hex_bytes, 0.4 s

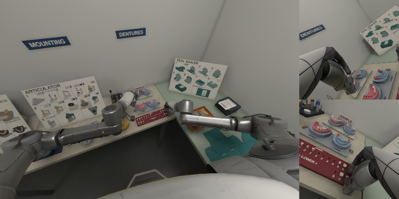R 137 666 449, -14 99 -3, -32 -2 95, 4, tips 17 36 122, 19 65 124, 7 47 80, -11 43 71. L -93 503 433, 16 86 49, -27 52 -81, 0, tips 18 -39 122, 19 -63 124, 7 -47 80, -11 -43 71. Base. Head -12 48. Camera 1526, 0 75 66, 100 0 0

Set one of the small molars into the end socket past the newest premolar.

7F480384A800800800F70800800800800800800800800800800800800800800800800800800FFF800800800800800800800800800800800800800800800800800
